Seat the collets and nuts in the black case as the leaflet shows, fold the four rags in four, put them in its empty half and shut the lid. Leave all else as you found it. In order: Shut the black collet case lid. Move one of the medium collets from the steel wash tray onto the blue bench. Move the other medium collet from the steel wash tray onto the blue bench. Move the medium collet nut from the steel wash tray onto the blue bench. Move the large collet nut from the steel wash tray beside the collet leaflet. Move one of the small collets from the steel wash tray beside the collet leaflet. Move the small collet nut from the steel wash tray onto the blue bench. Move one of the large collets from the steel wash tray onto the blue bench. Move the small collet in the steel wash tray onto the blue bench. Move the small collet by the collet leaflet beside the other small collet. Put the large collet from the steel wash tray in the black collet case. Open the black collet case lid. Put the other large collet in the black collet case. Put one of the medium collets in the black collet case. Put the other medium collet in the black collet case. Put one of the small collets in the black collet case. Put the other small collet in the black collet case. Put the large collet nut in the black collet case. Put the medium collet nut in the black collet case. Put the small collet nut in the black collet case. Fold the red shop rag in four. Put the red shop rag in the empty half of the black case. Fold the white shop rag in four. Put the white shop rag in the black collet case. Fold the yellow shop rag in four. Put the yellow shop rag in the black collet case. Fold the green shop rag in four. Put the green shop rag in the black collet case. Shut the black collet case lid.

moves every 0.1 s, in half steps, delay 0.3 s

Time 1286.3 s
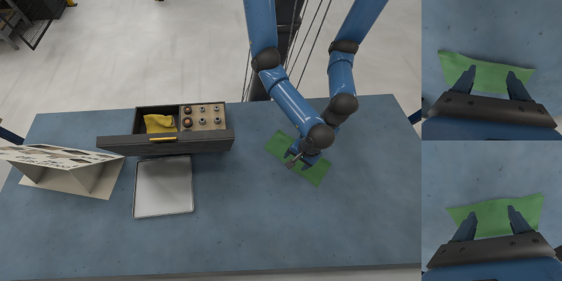C562 R577686320504600505425499566069e543619390 L594686339491599490575500434068e627633420

R500530502 L494530498498500502500
R500522500 L498524500
R500514500 L498516500
R500506500
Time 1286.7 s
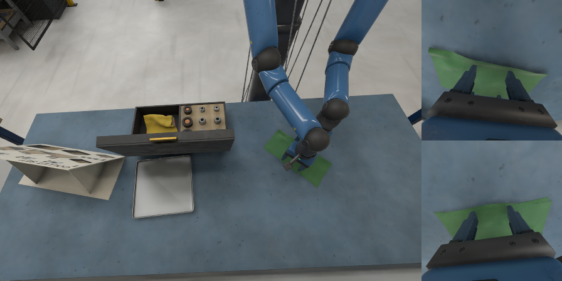C562 R577694321503600505423499564066e543619390 L592693338489599487577500436065e627633421

hold
R500506500500500500500 L502504500
hold
hold
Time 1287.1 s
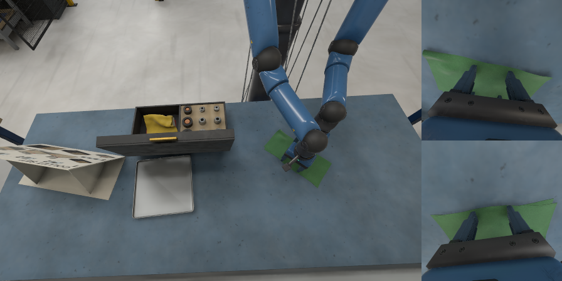C562 R577695321503600504423500564065e543618390 L591695338489598486577500436065e626633421

R500504502500500500490 L500504500500500500490
R500504502502500500490 L500504500500500500490
R500504500502500500490 L502504500500500500490
hold
hold
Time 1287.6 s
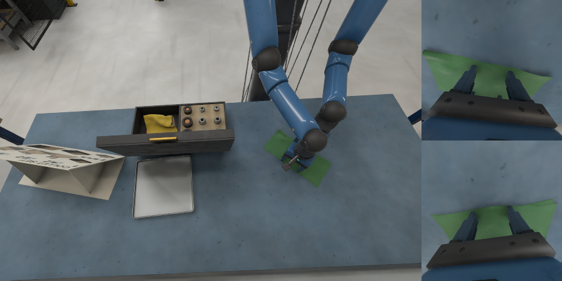C562 R577695321503600504423500564065e543619390 L591695338489598486577500436065e626633421

R498504502500500500503 L500504502502500500504
R498504502500500500494 L500504502502500500495
R498504500502500500490
R498504502502500500490
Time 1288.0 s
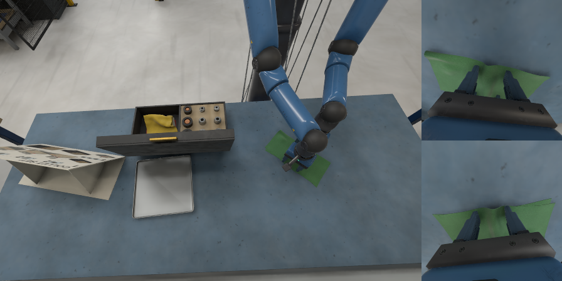C562 R577695321503600503423500564059e543619390 L591695338489598487577500436055e626633421

hold
R500504502500500500503
L500504500500500500500
hold
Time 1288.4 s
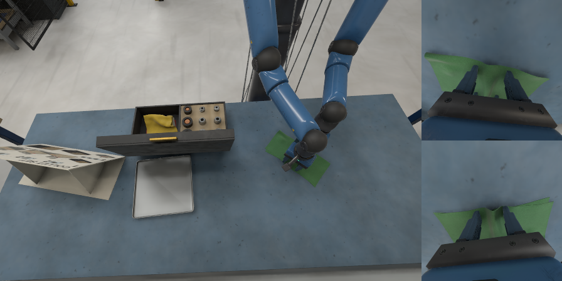C562 R577695321504600504423500564051e543619390 L591695338489598487577500436051e626633421

hold
R498504500502500500490 L500504502500500500490
R498504500502500500490 L500504502500500500490
R500504500500500500490 L502504500500500500504
hold
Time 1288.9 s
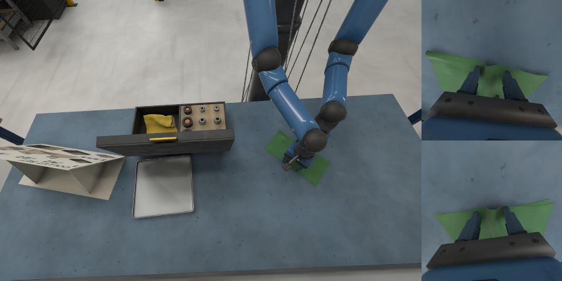C562 R577695321503600504423500564052e543619390 L591695338489598486577500436044e626633421

hold
hold
hold
R498504502502500500503
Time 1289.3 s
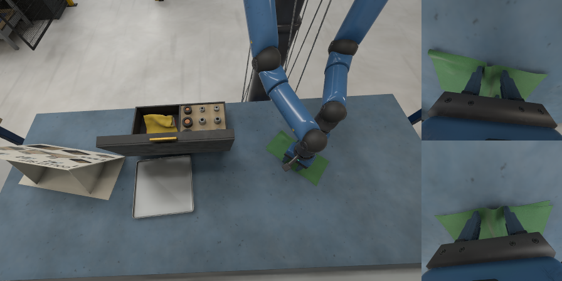C562 R577695321503600504423500564051e543619390 L591695338489598486577500436045e626633421

R498504502500500500494 L500504502502500498490
L500504502502500498490
L500504502500500500490
R498504500502500502490
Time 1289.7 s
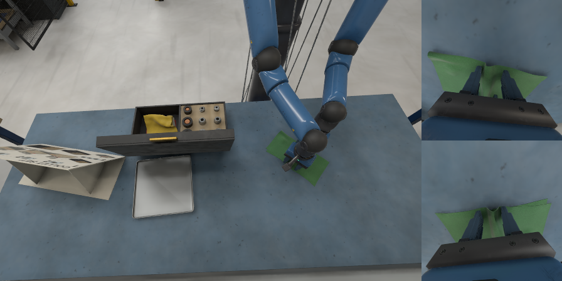C562 R577695321504600504423500564042e543619390 L591695338489598486577500436045e626633421

hold
R500504502500500500503
hold
hold
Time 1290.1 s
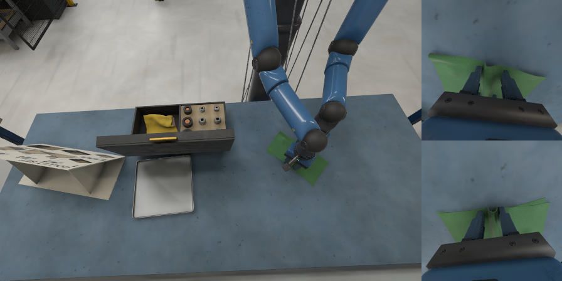C562 R577695321503600504423500564035e544619390 L591695338489598486577500436043e626633421

R498504500502500500494 L502504500500500500494
hold
R500504500500500500490
R500504500500500500490
